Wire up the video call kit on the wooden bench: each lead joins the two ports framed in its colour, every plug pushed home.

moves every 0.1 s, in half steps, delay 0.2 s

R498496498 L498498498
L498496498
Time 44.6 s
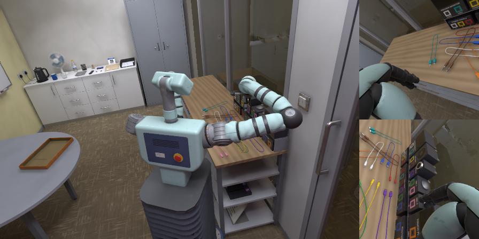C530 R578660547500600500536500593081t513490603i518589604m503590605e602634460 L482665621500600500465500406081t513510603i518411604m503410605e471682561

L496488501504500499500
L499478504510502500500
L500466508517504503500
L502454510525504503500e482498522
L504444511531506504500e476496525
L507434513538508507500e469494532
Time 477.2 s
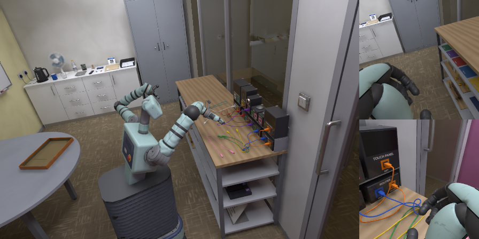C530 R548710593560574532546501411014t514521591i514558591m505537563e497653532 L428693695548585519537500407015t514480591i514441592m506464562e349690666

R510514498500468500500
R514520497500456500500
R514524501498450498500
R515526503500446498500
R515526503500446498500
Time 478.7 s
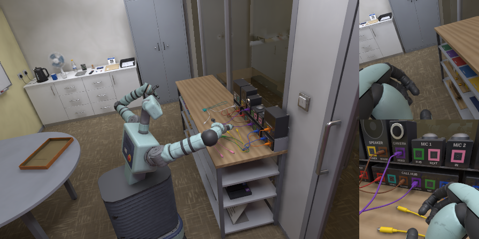C530 R556730599491569572598492520014t514521591i514558591m505537563e516674497 L428693695548585519537500407015t514480591i514441592m506464562e349690666

R514520510487450498500
R512518508485450497500e491496591
R510520508483450495500
R507522507482452493500
R505518503487460494500
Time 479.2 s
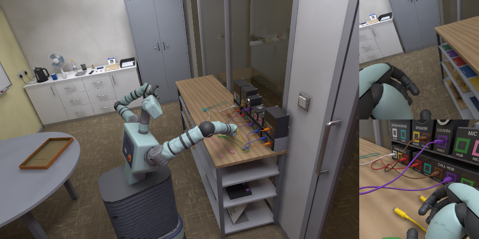C530 R558737601463574555580495560014t514521591i514558591m505537563e514671514 L428693695548585519537500407015t514480591i514441592m506464562e349690666

R502512502491472496500
R498504500495488497500
hold
R497496496500500500500
hold
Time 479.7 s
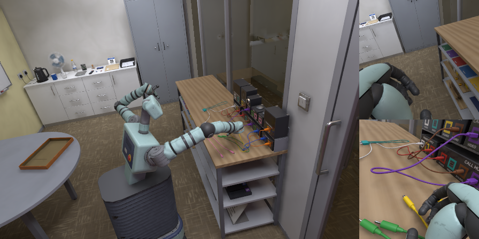C530 R560742602452581533557500582014t514521591i514558591m505537563e515680525 L428693695548585519537500407015t514480591i514441592m506464562e349690666

hold
R500498500502500500500t499497500i499503500
R500498502504498497500t499491500i499508500
R499500504504496497500t498487501i498513502
R499500506506496497500t499484508i499516509
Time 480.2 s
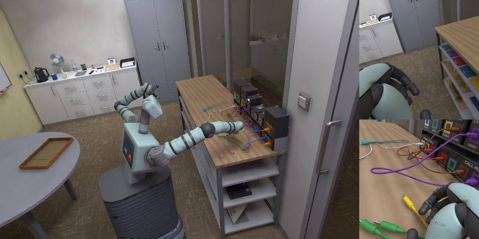C530 R560742603452581533557500582016t514519591i514559592m505537563e515680525 L428693695548585519537500407015t514480591i514441592m506464562e349690666

R501500508506498497500
R501500506506498497500
R501500506506496497500t500497502i500502501
R501500506506496497500
R499502506t500499501
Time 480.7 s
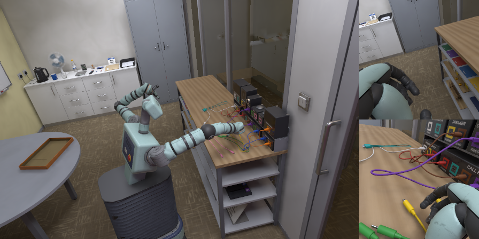C530 R561743605454581535554494584042t513502599i513577600m505537563e516683526 L428693695548585519537500407015t514480591i514441592m506464562e349690666

R499500506504498497500
R499500506506496497500
R501500506506496497500
R501500506506498497500
R499502506506498497500
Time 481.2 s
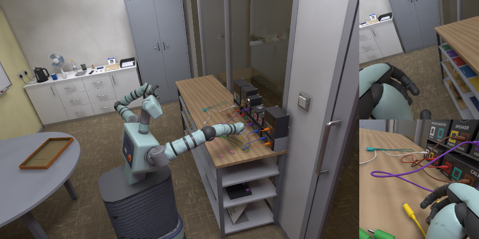C530 R561744608454581537551490585044t513501600i513578600m505537563e516687528 L428693695548585519537500407015t514480591i514441592m506464562e349690666

R499502506506496497500
R499504506506496497500
R499510504
R498512502504498499500
R496516501
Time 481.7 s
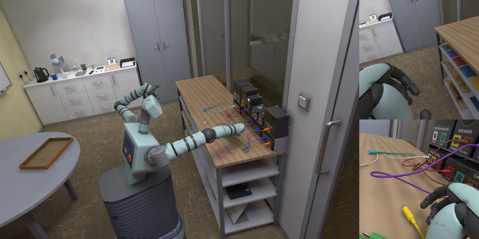C530 R562746610455580539548485586044t513501600i513578600m505537563e517692530 L428693695548585519537500407015t514480591i514441592m506464562e349690666

R494518499
R489512494
R482504491
R479498488
R477498486t499499500
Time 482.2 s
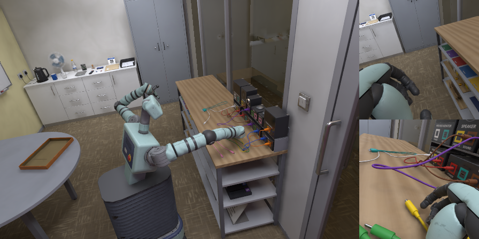C530 R561750611455580540547483587043t514502600i513578600m505537563e517696530 L428693695548585519537500407015t514480591i514441592m506464562e349690666

R473498485
R471496485t498498500
R475496486
R482496491
hold
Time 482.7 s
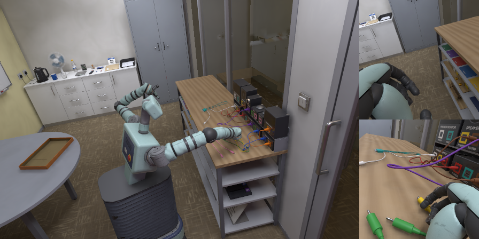C530 R555750608455580540547483586043t513502600i512578600m505537563e518688524 L428693695548585519537500407015t514480591i514441592m506464562e349690666

hold
R497498496
hold
hold
hold
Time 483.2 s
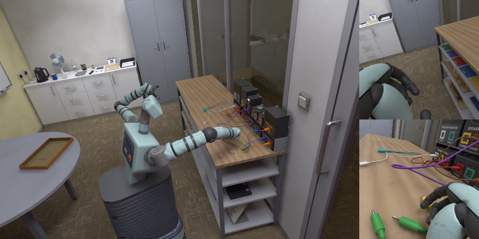C530 R553750607455580540547483587043t513501600i512578600m505537563e518686523 L428693695548585519537500407015t514480591i514441592m506464562e349690666

Rt499501498i500497497
R500496498500500500500t500505494i500495494
R500496500498500500500t500505494i500495494
R498496500496500501500t500504495i500495494
R496498499t500504495i500495496
R496498499498502502500t500504497i500495498
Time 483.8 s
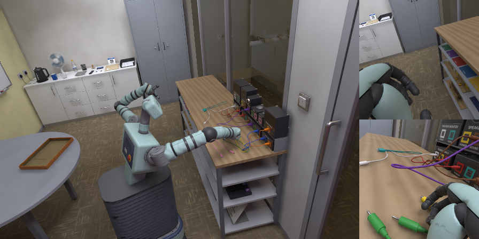C530 R553750608455580539547485587035t513506594i513572594m505537563e518686523 L428693695548585519537500407015t514480591i514441592m506464562e349690666

R498500498496502503500t501505498i501496500
R498500500496500503500t501504499i501495500
R498500500496500503500t501506500i501495500
R498502498494500501500i500495500
R498502498494502501500i500495500
